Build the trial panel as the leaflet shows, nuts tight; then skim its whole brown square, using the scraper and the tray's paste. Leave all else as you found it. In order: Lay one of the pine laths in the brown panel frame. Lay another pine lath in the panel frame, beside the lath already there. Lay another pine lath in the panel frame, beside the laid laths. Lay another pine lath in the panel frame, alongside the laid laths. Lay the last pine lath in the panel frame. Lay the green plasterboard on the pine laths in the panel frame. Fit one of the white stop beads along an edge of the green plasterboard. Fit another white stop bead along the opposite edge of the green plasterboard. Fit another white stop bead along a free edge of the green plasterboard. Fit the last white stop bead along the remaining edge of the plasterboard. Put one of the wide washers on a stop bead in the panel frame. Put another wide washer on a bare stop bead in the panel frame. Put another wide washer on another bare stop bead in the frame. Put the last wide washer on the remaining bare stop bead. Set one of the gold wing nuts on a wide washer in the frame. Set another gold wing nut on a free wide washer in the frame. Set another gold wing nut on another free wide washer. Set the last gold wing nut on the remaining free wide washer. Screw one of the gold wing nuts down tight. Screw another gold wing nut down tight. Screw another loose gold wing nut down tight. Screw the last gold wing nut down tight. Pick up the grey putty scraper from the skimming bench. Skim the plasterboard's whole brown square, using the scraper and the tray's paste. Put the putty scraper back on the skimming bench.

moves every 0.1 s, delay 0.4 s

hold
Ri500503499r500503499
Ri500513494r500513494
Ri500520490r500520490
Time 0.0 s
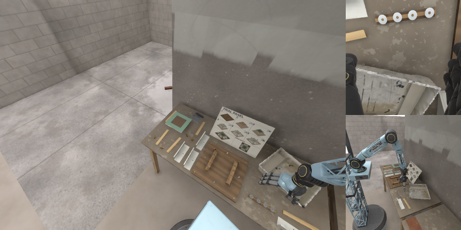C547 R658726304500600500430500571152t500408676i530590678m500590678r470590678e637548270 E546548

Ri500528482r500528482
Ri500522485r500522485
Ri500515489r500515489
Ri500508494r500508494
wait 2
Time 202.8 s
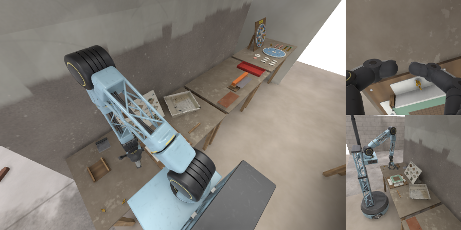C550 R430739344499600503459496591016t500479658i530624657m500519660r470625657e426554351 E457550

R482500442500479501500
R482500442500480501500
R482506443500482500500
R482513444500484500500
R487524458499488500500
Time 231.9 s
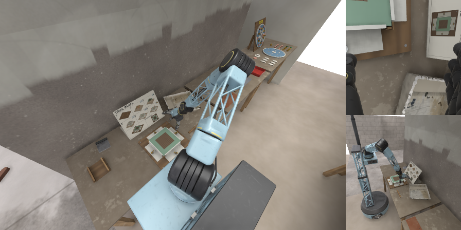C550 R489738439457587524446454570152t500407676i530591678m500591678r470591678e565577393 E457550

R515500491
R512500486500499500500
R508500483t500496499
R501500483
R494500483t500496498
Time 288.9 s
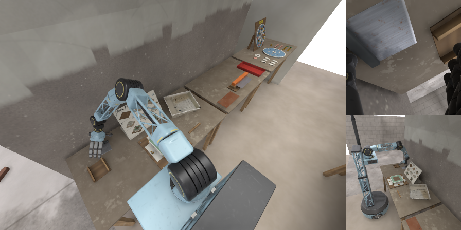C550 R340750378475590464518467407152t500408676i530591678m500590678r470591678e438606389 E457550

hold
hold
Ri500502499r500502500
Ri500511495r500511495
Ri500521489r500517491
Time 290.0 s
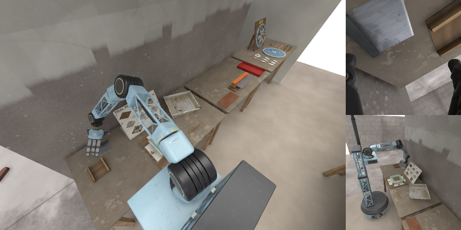C550 R339745379475590463518467407152t500407676i530612668m500590678r470610668e439603389 E457550

R501498504502498499500t500504500m500496500
R503496513505494496500t500507500m500493500
R503498519511486493500t500510500m500490500
R503506519518478490500t500511500m500490500
R502514516522474489500t500510500m500489500
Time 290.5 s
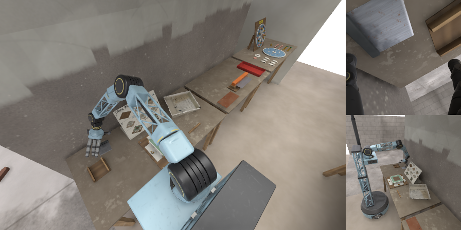C550 R339745379475590464519467407152t500407676i530624657m500590678r470624657e439603389 E457550

R501519514523475490500t500508499m500489500
R502518512518482493500t500506499m500489500
R501513507t500506499m500489500
R501507502503498499500t500506500m500489500
R501503500t500508500m500489500
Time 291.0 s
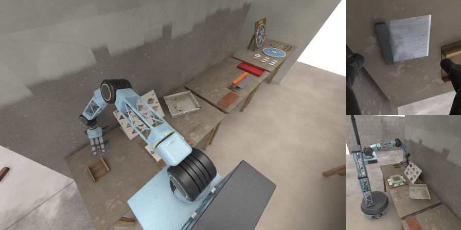C550 R342749389499599488549490413127t500423677i530624657m500573678r470624657e423600375 E457550

Rt500508500m500489500
Rt500509500m500488500
Rt500509500m500488498
Rt500509500m500488493
Rt500509500m500489488
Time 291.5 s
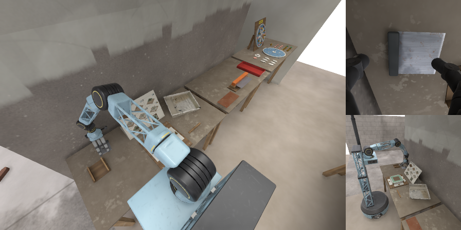C550 R342753391502600496555495417102t500431676i530624657m500557678r470624657e419602371 E457550

Rt500509500m500489485
R500501500t500509500m500490488
R499502501500499500500t500509498m500490493
R499504501t500510493m500491497
R498504502t500511488m500497499
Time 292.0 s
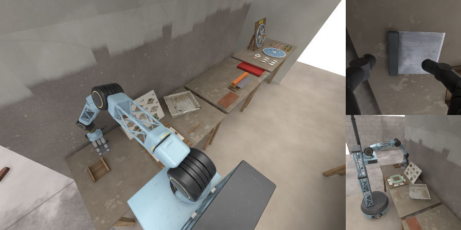C550 R342753391502600496555495417072t500443676i530624657m500538667r470624657e419602370 E457550

R498504502t500512484m500496500
R498503502t500511487
R498504501t500510492
R498504502t500508497
R498504502t500506500
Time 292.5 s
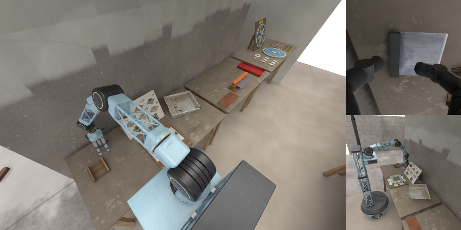C550 R341754391503600496556495417045t500459666i530624657m500528660r470624657e419604370 E457550

R498504502t500496504i500499501m500496499r500499501
R498504501t500502501i500501500m500500499r500501500
R498504501m500501500
R498504502
R498504502
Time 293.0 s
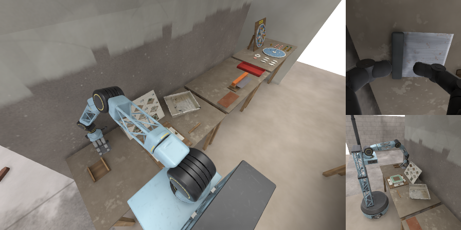C550 R340757392503600496556495417032t500470658i530624657m500525660r470624657e418607370 E457550

R498504502
R498507502
R499509502
R499510501
R499509501
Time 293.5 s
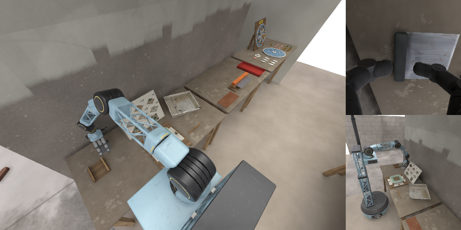C550 R339759393503600496556495417031t500471658i530625656m500526660r470625657e418610370 E457550

R500508500
R500507500
R500504500
hold
Rt500501500
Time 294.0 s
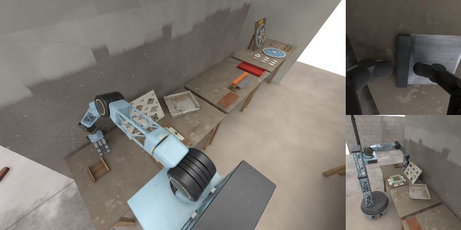C550 R338764394503600496556495417031t500471658i530625656m500526660r470625657e417615370 E457550

hold
R500501500
R500502500
R500503500
R501503500500500499500
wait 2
R501502499t500501501m500498501
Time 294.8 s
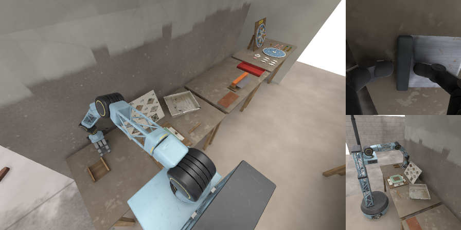C550 R338765394502600496556495417030t500473657i530625656m500526660r470625657e417617370 E457550

R501501499t500505501m500495501
Rt500508500m500492500
R500501500t500506500
Rt500501499i500498502m500497498r500499501
Rt500502498i500495504m500494497r500496504
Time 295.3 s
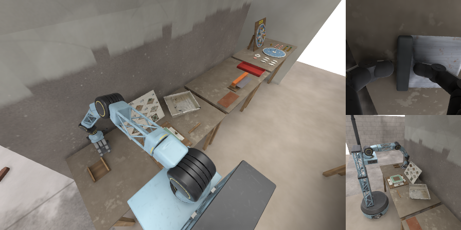C550 R338765394503600496556495417028t500474658i530625656m500524660r470625657e416616370 E457550

Rt500504497i500493506m500490495r500492507
Ri500493506r500492507
Rt500506498i500492506m500490496r500492507
Ri500492506r500491507
Ri500492506m500490496r500492506
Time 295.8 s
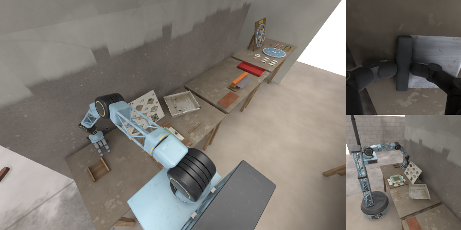C550 R338765394503600496556495417018t500478657i530621660m500519659r470622660e416617370 E457550

R500498500t500507498i500492505
R500495500i500492505m500489495r500495503
R500484500
R501471500i500492504
R502455497i500493504r500496502e503458498
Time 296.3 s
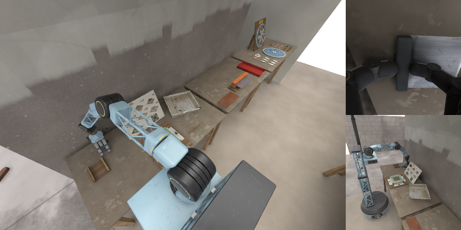C550 R338765394503600496556495417017t500478657i530612667m500518659r470612667e416617370 E457550

R504446491i500493504r500494503
R507443480i500493503r500494503
R512447469i500496502r500494503
R517453459499502500500i500497501r500494503
R523460457500504500500i500497501r500494503
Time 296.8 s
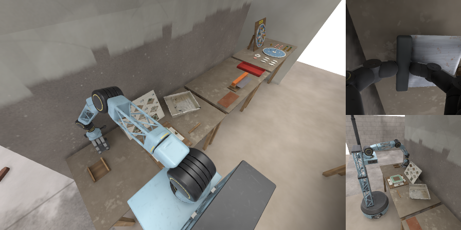C550 R339748392503600496556496417017t500479657i530601673m500519660r470605672e418600369 E457550

R536467470500507499500
R547471490500509499500
R553479515500511500500
R553486532500512500500
R552490540500513500500
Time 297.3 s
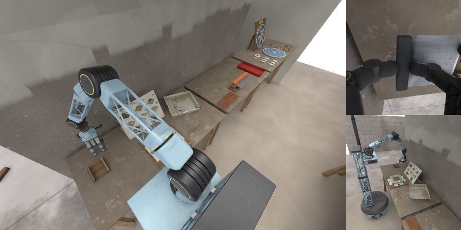C550 R350725375502600497551497414017t500479658i530595676m500519660r470597675e425570362 E457550

R550491541500513500500e531483514
R551491541501514500500
R550491540501515499500
R549490541501516500500
R550491541501516500500
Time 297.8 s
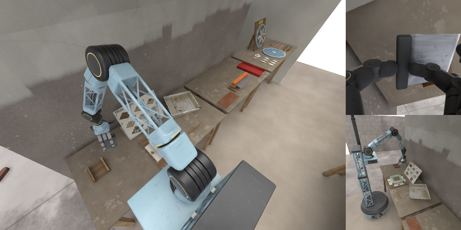C550 R376717389500600498531498405015t500479658i530595676m500518659r470596676e441554367 E457550

R550491541502517499500
R550491540502517499500t500508496m500489495r500499500
R548491540502517499500
R550491541502518499500
R550491540502518499500e522493507
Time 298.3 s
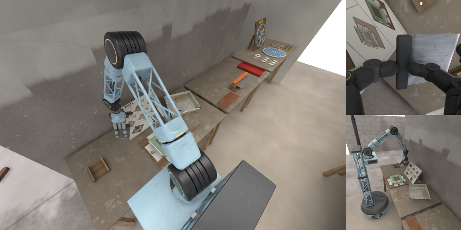C550 R402712410500600501503501400015t500479658i530595676m500518659r470596676e456547373 E457550

R549491540502518499500e521494506
R549490540502518499500e521496507
R550491541502518499500e522498508
R549490541502518499500e521499508
R549491540502518499500e519501508
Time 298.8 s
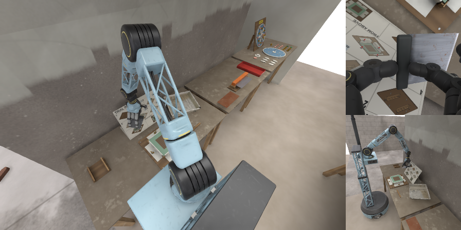C550 R428708431502600504471504404015t500479658i530595676m500518660r470595676e469544377 E457550

R548491540502518499500e518503509
R549491540502517499500e518504510
R549491541502516499500e517506510
R549492541502516498500
R548497541501516498500
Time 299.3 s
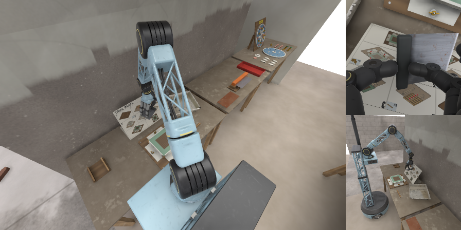C550 R454703453505600506441507419015t500479658i530595676m500518660r470595676e481544382 E457550

R547504542501516498500
R546514542502515499500
R543523541502514499500
R538530539502512499500
R536536538501512498500
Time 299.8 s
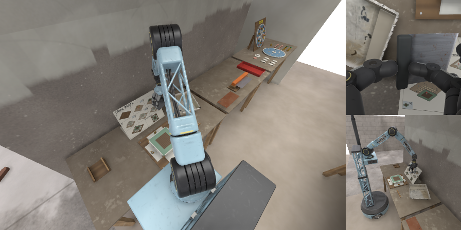C550 R479701474509599506421510440015t500479658i530595676m500518660r470595676e490550390 E457550

R535539538501511498500
R534540537501509499500
R533541536502507499500
R530542532502505499500
R521542523
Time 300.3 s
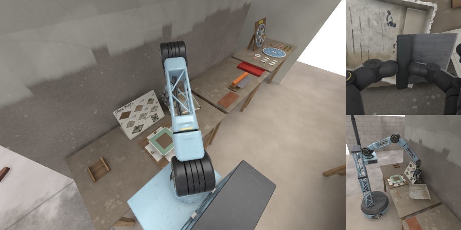C550 R498714493512599504410513458015t500479658i530595676m500518660r470595676e495567401 E457550

R512538513
R504526505
R500513501
R498504500501500500500
hold
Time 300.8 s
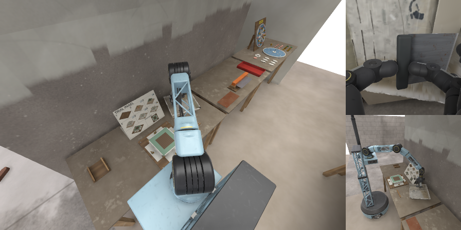C550 R513738509514599504406514468015t500479658i530595676m500518660r470595676e504601412 E457550

hold
R500499500
hold
R500499500500500501500
R500505500500500502500
R502516499499501504500
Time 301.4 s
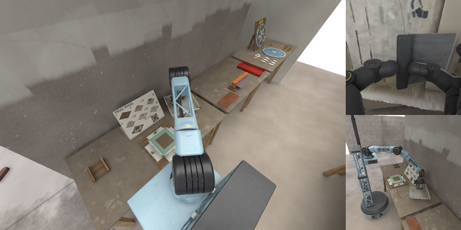C550 R513741509514599505407515468015t500479658i530595676m500518660r470595676e504604413 E457550

R502523498498501504500
R500522499
R498516499500500501500
R498512499
R500508499
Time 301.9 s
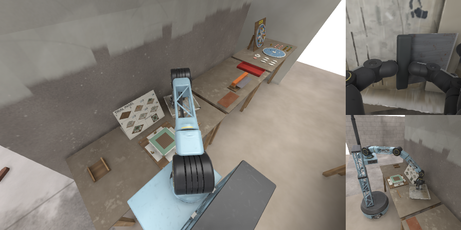C550 R514746509510599504406511468015t500479658i530595676m500518660r470595676e506607413 E457550

R501504497
R502500495
R502499495
R502499496e497494499
R502500495
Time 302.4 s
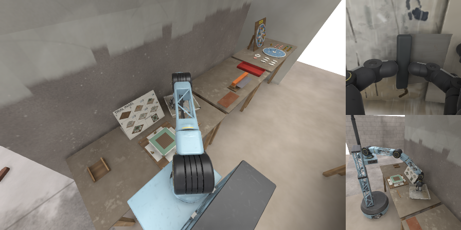C550 R513753509509600503406509468015t500480658i530595676m500518660r470595676e508614414 E457550

R501499495
R501499495
R501499495
R501500494
R502500495
